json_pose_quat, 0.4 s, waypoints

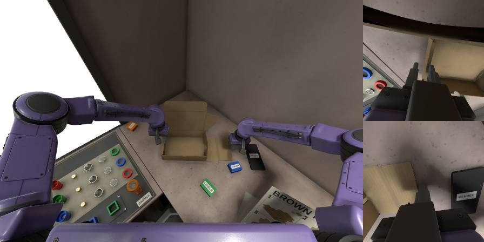R 486 -302 20, 0 0 -100, -2 -100 0, 0. L 502 111 85, 0 -1 -100, -5 -100 1, 28. Base. Head 0 52. Camera 122 0 736, 62 0 -79, 0 -100 0
{"right": {"position": [0.486, -0.302, 0.020], "rotation": [0.002, -1.000, 0.010, 0.001], "gripper": 0.000}, "left": {"position": [0.502, 0.111, 0.085], "rotation": [0.006, 1.000, -0.024, 0.000], "gripper": 0.028}, "base": [0.000, 0.000, 0.000], "head": [0.001, 0.907]}

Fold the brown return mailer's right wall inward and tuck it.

{"right": {"position": [0.490, -0.302, 0.017], "rotation": [0.001, -1.000, 0.009, 0.000]}, "left": {"position": [0.504, 0.112, 0.078], "rotation": [0.002, 1.000, -0.024, 0.001]}}
